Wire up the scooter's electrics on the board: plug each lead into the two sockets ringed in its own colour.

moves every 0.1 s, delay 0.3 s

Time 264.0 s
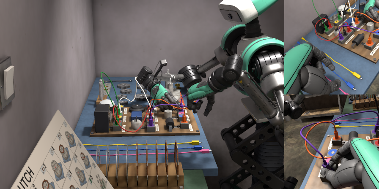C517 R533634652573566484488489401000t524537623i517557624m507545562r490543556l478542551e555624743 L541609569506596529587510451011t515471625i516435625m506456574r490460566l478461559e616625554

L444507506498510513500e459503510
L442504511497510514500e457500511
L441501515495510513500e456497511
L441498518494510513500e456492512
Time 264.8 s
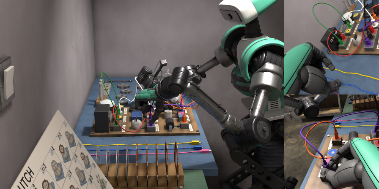C517 R533634652573566484488489401000t524537623i517557624m507545562r490543556l478542551e554625743 L498613573483596521562527426011t515471625i516435625m506456574r490460566l478461559e584625560

L455484520486509512500
L461483517486508511500e473476510
L465482514486507510500e478475508
L470482511487505509500e482476507
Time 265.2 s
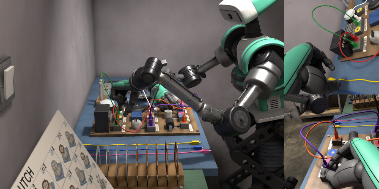C517 R533634652573566484488489401000t524538623i517557624m507545562r490543556l478542551e554625743 L477609580470595508547522414011t515471625i516435625m506456574r490460566l478461559e568617565

L474483509488504508500e485479507
L479485506489504507500e488483506
L484488504491503505500e490486505
L489490502493502504500e494490503
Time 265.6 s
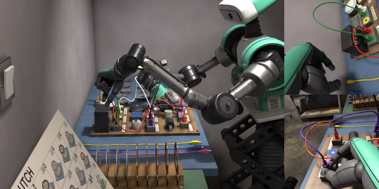C517 R533634652573566484488489401000t524538623i517557624m507545562r490543556l478542551e555624743 L464602585458591493537510407011t515471625i516435625m506456574r490460566l478461559e558607569

L493493501496501503500
L496497500498501502500
hold
hold
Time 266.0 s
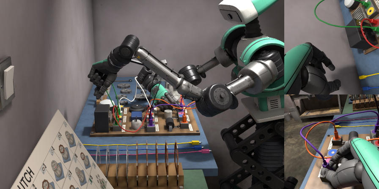C517 R533634652573566484488489401000t524538623i517557624m507545562r490543556l478542551e555625743 L457597586452586484532501405011t515471625i516435625m506456574r490460566l478461559e554600571

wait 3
L500501499
L499501499
L499501499
hold
hold
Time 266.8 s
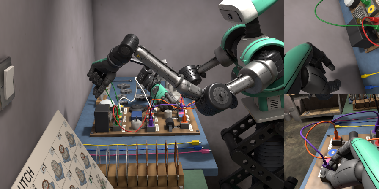C517 R533634652573566484488489401000t524538623i517557624m507545562r490543556l478542551e555625743 L457596586451586484532500405011t515471625i516435625m506456574r490460566l478461559e553600571

R501506500501500500500t496519493i503482493
R500503500500500500500t499506498i501494498
R500501500t500499500i499500500
R501498500t499499500i499501500
R501490502t499499500i500502500
R501480504t499499500i500502500
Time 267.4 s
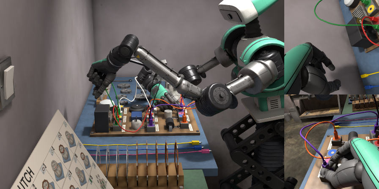C517 R532634652573566483488489401000t525536624i517558624m507545562r490543556l478542551e555625743 L457597586451586484532500405011t515471625i516435625m506456574r490460566l478461559e553600571

R501466507t500497500i500503500
R501456509i500502499
R500450510t498496500i500502500m500500502r500499502l500499501
R500450509500501500500t494495500i499503500m500499506r500498504l501497503e490479505 L499502500499501501500t500498500i500503500
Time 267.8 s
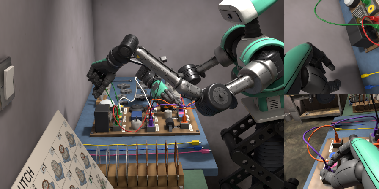C517 R533629653573566484488489401004t524534624i516561625m507545562r490543556l478542551e554624743 L457596586451586484532500405011t515471625i516435625m506456574r490460566l478461559e553600571

R499453504501505502500t493493500i499505501r500499503l501498505e490478506 L499503500499502502500t500493498i500506498r500499499
R499455497502509505500t494495500r500499506e490477505 L498504500499504504500t500498500i500502500r500499500
R497457485504512507500m500500502l500500502 L494509500499505505500
R494457474504513508500i500501500m500500502r500499504l500500502 L490514500498506506500
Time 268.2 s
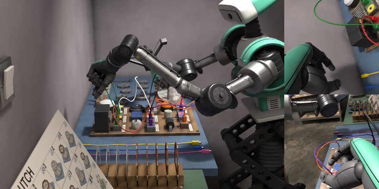C517 R533610657573567483487489401010t520529624i516565625m507544566r490541559l478539553e550617745 L456597586450585484531500405009t515470625i516436625m506456574r490460566l478461559e554600571

R491463464504513508500t499499500i500501500r500500502 L487520500498507506500
R489469458504513508500m500500502r500500502l501500502 L485523500499507507500
R488477454505513507500m500500502 L484525500499506506500
R488483451505513507500m499500502l500500502 L484524501499506506500
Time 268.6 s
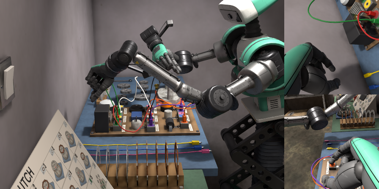C517 R530592650562574475472492404016t516525624i515568625m507544569r490540564l478539557e545607744 L453601586443581486524500403007t515469625i516437625m506456574r490459566l478461559e554602571

R488491449505514507500m499500502 L484523501499506506500
R487498448506514507500m500500502l500500501 L485525501499506505500
R487508449506514507500m500500502e498477468 L486526500499505505500
R488517452507515507500m500500502 L487526500500505506500
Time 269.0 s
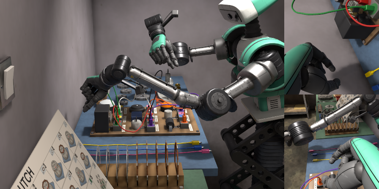C517 R525584631550582471456495410017t516525624i515569625m506544571r490540566l479539559e540594733 L446610587435576490515500401007t515469625i516437625m506456574r490459566l478461559e553605573

R491526460507514507500e501485476 L490524500500505506500
R494531470506513506500e501486485 L492522500500506505500
R496533482505510505500e501486496 L495518500499505505500
R498529491504508503500e501488501 L496513500499504504500
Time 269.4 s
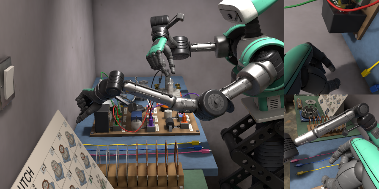C517 R520586613538588471442498419017t515525624i515569625m506543574r490540566l478539559e538584719 L441619587430571494509500400007t515469625i516437625m506456574r490459566l478461559e552606577

R499522496503506502500e500494501 L499510501500502503500
R500515498502504501500e500499501 L500506501500502502500
R500508500501502501500 L500504500500501501500
R500502500
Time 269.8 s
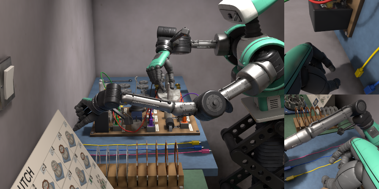C517 R517599605528592473430500429016t515525624i515569625m506543574r490540566l478539559e539579715 L438627587425566499501500400007t515469625i516437625m506456574r490459566l478461559e551607579

hold
hold
hold
hold
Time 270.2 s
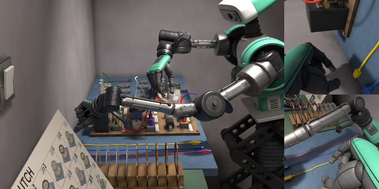C517 R517602604526593473428500430016t515525624i515569625m506543574r490540566l478539559e539578716 L438628587424565500500500400007t515469625i516437625m506456574r490459566l478461559e551608579

hold
L501499500
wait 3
L501511498
L501523496500500501500
L500531496
L500530497
L500524499
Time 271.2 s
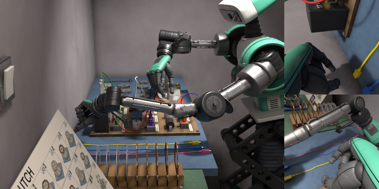C517 R517602604526593473428500430016t515525624i515569625m506543574r490540566l478539559e539578715 L438629587424565500500500400007t515469625i516437625m506456574r490459566l478461559e552609579

L501516500
L500506500
hold
hold
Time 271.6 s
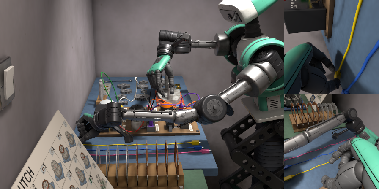C517 R517602604526593474428500430016t515525624i515569625m506543574r490540566l478539559e539578715 L438641585424565500500500400007t515469625i516437625m506456574r490459566l478461559e552612581

hold
L500502500499500500500t501500500
L500500499
Lt501494500i501505500
hold
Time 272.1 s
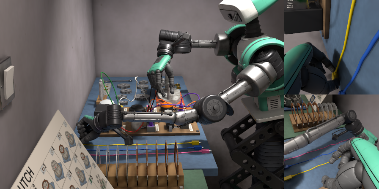C517 R517602604526593473428500430016t515525624i515569625m506543574r490540566l478539559e539578715 L438642585423564500500501400007t514469625i515437625m506456574r490459566l478461559e552612581

Lt500494500i500506500
L500501500i501507500
Lt501495498i501506498
Lt501490496i502510496m500500497r500500498l501500498
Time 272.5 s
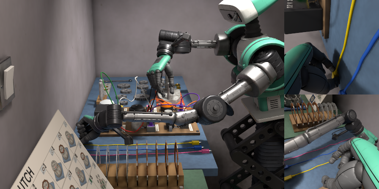C517 R517602604526593473428500430016t515525624i515569625m506543574r490540566l478539559e539578715 L438642585423564500500500400002t515465625i516439626m506456574r490459566l478461559e552612581

Lt502486495i503513494r500500497
Lm500500497r500500497l501499497
Li502514495m500500497r500500497
Lt501488496m500500497r500500497l500500498
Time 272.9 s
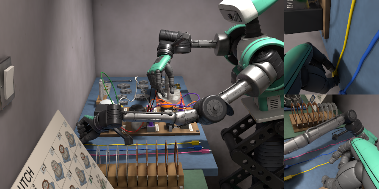C517 R517602604526593473428500430016t515525624i515569625m506543574r490540566l478539559e539578715 L438642585423564500500500400000t515464624i516441626m506456573r490459565l479461559e552612581

Lm500500497r500500497l500500498
hold
R500500500 Lm500500497r500499497l500499498
L500499499
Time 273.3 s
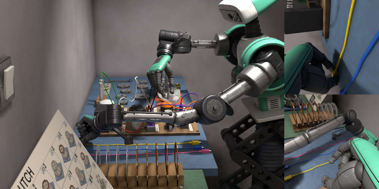C517 R517602604526593473428500430016t515525624i515569625m506543574r490540566l478539559e539578715 L438642585423564500500500400000t515463624i516441625m506456569r490459562l479460556e552612581

R500498499 L502489499500497500500m500500497r500499497l500499498
R501495499e500492499 L505476499500495500500t501489496i502512496m500500497l500499498
R503494498e501488500 L509462500500492500500t501493498i501508498m500499498r500499498
R504497498e501489500 L512453500500490500500t501495498i501506498r500499500
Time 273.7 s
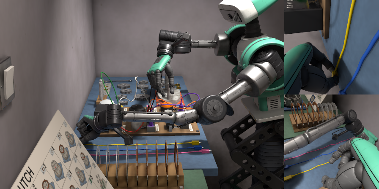C517 R517602604526593473428500430016t515525624i515569625m506543574r490540566l478539559e539578715 L438642585423564500500500400000t515463624i516441625m507456566r490459558l478459553e552612581

R504503498e501496501 L515446501500489500500i501507498m500500501r500499501l501501501
R503510498 L518445500500489500500m500501502r500500502
R501513499 L520443500500488500500i501506498l500501502
R501514499 L522444499500487500500t501493498i501507498l500500501
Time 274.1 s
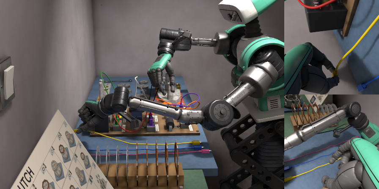C517 R518601603526593473428500430016t515525624i515569625m506543574r490540566l478539559e539575715 L442626585424564490512500401001t515464624i516441626m507455563r490458556l478458551e557615576

R501514500 L523444499500487500500i501506498
R501513500 L524444499501488500500m500500501
R500513500 L527445500501488500500t501494499
R500513500 L529446499500487500500
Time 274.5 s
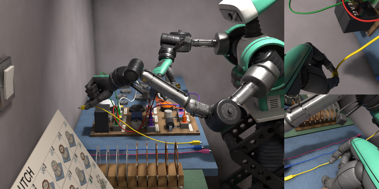C517 R518606603526593473428500430016t515525624i515569625m506543574r490540566l478539559e539577715 L450604584426564478529499404000t515464624i516441625m507456565r490458558l478459553e561613569

R500513500 L531449499500487500500
R501513500 L533450499500487499500t501492498i501508498
R501514500 L536452499500487499500t501493498i501506498
R501514500 L539454499500487500500t501492498i501508498
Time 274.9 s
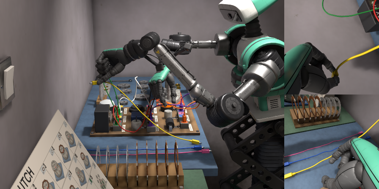C517 R518612603526593474428500430016t515525624i515569625m506543574r490540566l478539559e539579716 L461582583431564465545500411000t515464624i516441625m507456566r490458558l478459553e562607565

R500513500 L541457498500489500500t501491497i502509497m500499499r499500499l500500499
R500512500e499503501 L543460497500491500500t501490497i502511497m500499498
R500512500e499502501 L544464497t501489496i502512496m500499498r500499498l500499499
R500512500 L543470497t501488496i501513496m500500498l500499499e509479488
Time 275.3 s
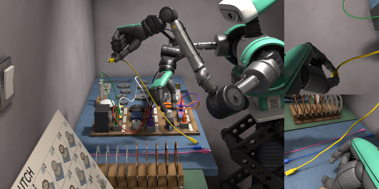C517 R519617603526593474428500430016t515525624i515569625m506543574r490540566l478539559e539582716 L474566583438564455558500419000t515464624i516441626m507456566r490458558l478459553e562599562

R500510500 L541474497t501487496e519476482
R501510500 L539479497i502513495e525476479
R501508500 L536483497e527479480
R500508500 L532487497e527482482
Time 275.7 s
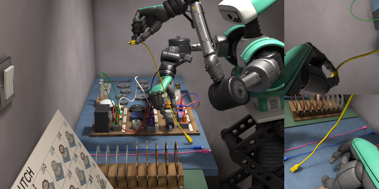C517 R518622603526593474428500430016t515525624i515569625m506543574r490540566l478539559e538584716 L494550581441564450565500424000t515463624i516441626m507455563r490457556l478458551e563591559

R499506500 L528490498t502488496i502511496e524485486
R500506500 L524493499t502487496i502513496e519490490
R500504500 L520494499t501491497i501509497e514494493
R500503500 L516495498t501494498i501506498e513495494
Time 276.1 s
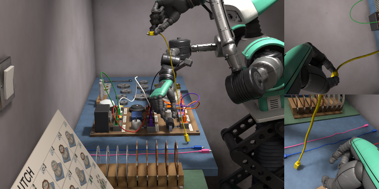C517 R519625603526593474428500430016t515525624i515569625m506543574r490540566l478539559e539585717 L507544580441564450565500424000t515463624i516442625m507455563r490457556l478458551e573582550

R500503500 L512497499m500500501r500500501l501501501e511496495
L508498499m500500502r500501501e510496496
R500501500 L505501500r500501502
L502503500
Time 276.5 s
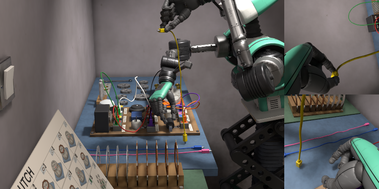C517 R519628603526593474428500430016t515525624i515569625m506543574r490540566l478539559e539586717 L516542579441564450565500424001t515464624i516441626m507455563r490457556l478458551e580579547

hold
hold
hold
hold
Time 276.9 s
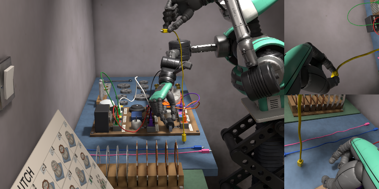C517 R519628603526593474428500430016t515525624i515569625m506543574r490540566l478539559e539586716 L517543579442564450565500424001t515464624i516441625m507455565r490458558l479459552e583578546

R502500500499504500500
R504501500498508499500
R509504499497512499500
R513507496497514499500
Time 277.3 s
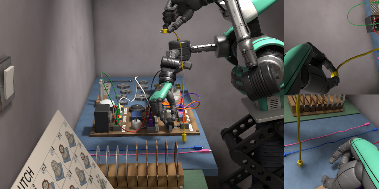C517 R518628603526593473428500431016t515525624i515569625m506543574r490540566l478539559e539586716 L517543579442564450565500424001t515464624i516441625m507455565r490458558l479459552e584578545

R517510492497515500500
R518510489497514500500
R517510486498511500500
R513509486499507500500
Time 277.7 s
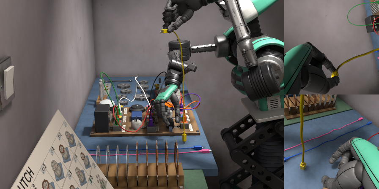C517 R522630601522591466417498444016t515525624i515569625m506543574r490540566l478539559e539587717 L517543579442564450565500424001t515464624i516441625m507455565r490458558l479459552e584578545

R507506491499504500500
hold
R500500500
hold
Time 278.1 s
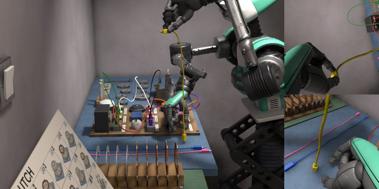C517 R527633596517591461411497455016t515525624i515569625m506543574r490540566l478539559e540589712 L517543579442564450565500424001t515464624i516441625m507455565r490458558l479459552e584578545

hold
hold
R503506492500495500500
R505511485500492501500
R507511483500493501500e505514486
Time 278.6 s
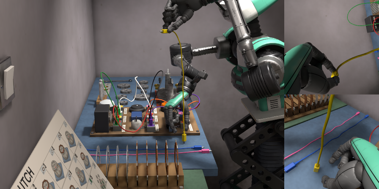C517 R528634595516590460410497456016t515525624i515569625m506543574r490540566l478539559e540590711 L517543579441564450565500424001t515464624i516441625m507455565r490458558l479459552e584578545

R507505487e505514489
R505501492
hold
hold
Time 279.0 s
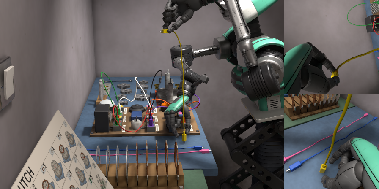C517 R529637592518590461413496450016t515525624i515569625m506543574r490540566l478539559e541593708 L517543579442564450565500424001t515464624i516441625m507455565r490458558l479459552e584578545

Rt500501500i500498500
Rt500504500i500496500
Ri500496500
Ri500496500
Rt499503500i500496500
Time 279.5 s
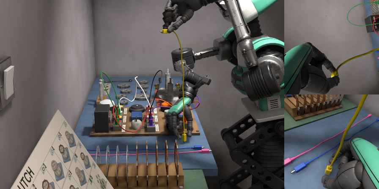C517 R531638589518591462414496449016t516525624i515569625m506543574r490540566l478539559e542595706 L517543579442564450565500424001t515464624i516441625m507455565r490458558l479459552e584578545

Rt499503500i500496500
Rt500503500i500495500
Rt500503500i500495500
Rt500503500i500495500
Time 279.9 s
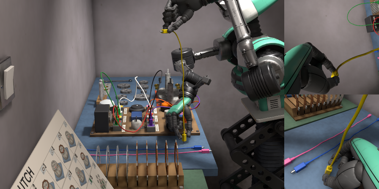C517 R531638589518590462414496449010t515529624i516564625m506543574r490540566l478539559e542595706 L517543579442564450565500424001t515464624i516441625m507455565r490458558l479459552e584578545

Rt500503500i501495500
Rt500501500i500498500
Rt500504499i501495498m500500499
Rt501509497i502491496m500500497r500500497l500501498
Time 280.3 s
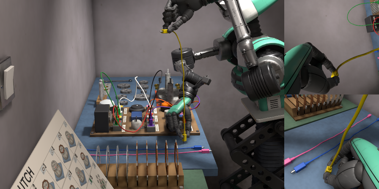C517 R531638589518590462414496449003t515532624i516558626m506543574r490540566l478539559e542595706 L517543579442564450565500424001t515464624i516441625m507455565r490458558l479459552e584578545

Rt501512496i502488495l501500497
Rm500500497r500500497l501501497
Rm500500497r500500497l501501498
Rm500500497r500500497l501500498
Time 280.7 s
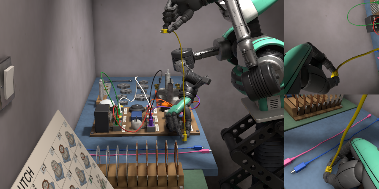C517 R531638589518590462414496449002t515533624i516556625m506543573r490540565l478539559e542595706 L517543579442564450565500424001t515464624i516441625m507455565r490458558l479459552e584578545

Rm500500497r500500497l500500498
hold
Rm500500497r500501497l500500498
R500493501500502500500 L500499500501499499500
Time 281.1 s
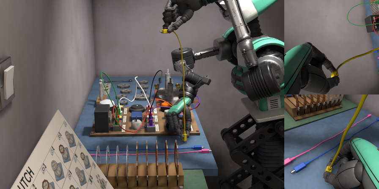C517 R531638589518590462414496449001t515534624i516556625m506544570r490540561l479540556e542595706 L517543579442564450565500424001t515464624i516441625m507455565r490458558l479459552e584578545

R500483501500505500500m500500497l500501498 L499499501503497496500
R499470503500509500500 L497499502506495494500
R498460505501512500500m500501498r499501499e498477497 L494500503508494492500e486490507
R495452509501515500500e497459498 L491500504509493490500e486488508
R492448513501517500500e499445500 L489500506510492489500e483487510
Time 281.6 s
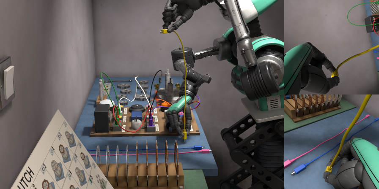C517 R531636589518590461413496451001t515534624i516556625m506544566r490541558l479540553e542594706 L517543579443565450565500424001t515464624i516441625m507455565r490458558l479459552e582578546

R489447518501518500500t502512496m500500499r500501499l500501499e502442504 L485501508511492489500e482488511
R486448521501518500500e506446506 L481502510512492490500e484488510
R483452525501518500500t501511497i502488496r500501499e508450509 L478504511512492490500e487488510
R480454528501519500500e512451511 L476504512513491491500e488487510
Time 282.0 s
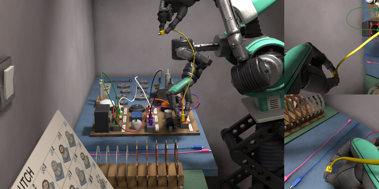C517 R528617592509591459405496470001t515534624i516556625m506545564r490542557l478541552e541580705 L514543581458579455573499431001t515464624i516441625m507455565r490458558l479459552e576574550

R478458532501519499500e512458513 L474506513513491491500e488489509
R476461534501519499500e510469514 L472507514513492492500t502492498i501508498l500500501e486491511
R473466537501519499500e507479515 L471508515513492492500t502494498i501506498m500500501
R471470539502519500500 L470510515514492492500t501494498
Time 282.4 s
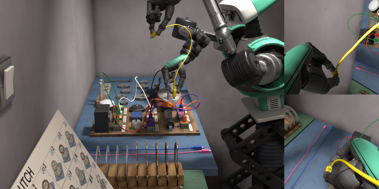C517 R521597602498591458400496495001t515534624i516556625m506545563r490543556l478542551e544559709 L506545585475590465580499440001t515464624i516441625m507455565r490458558l479459552e570569554

R470474540501520500500 L469511515514492492500
R470479542501520499500 L468512515514492493500
R470485542501520499500 L468514516514491494500
R469491542501520499500e502494512 L468516516514491494500t501492498i501508498
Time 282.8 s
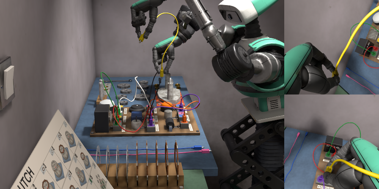C517 R511583617488591461402497522001t515534624i516556625m506545563r490543556l478542551e547549715 L496549592490598481586499450001t516464624i516441625m507455566r490458559l478459553e563566560

R469497541501520500500 L468517516515491495500t500491498i501509498m500500499r500500499l500500499
R470502541501520500500 L469518516515492495500t500490497i501511497m500500498r499499498
R471509540501520499500 L470521515515492495500t501489496i502512496l500499498
R471514538501520499500 L471522514515492496500t501488496i502513495r500499498
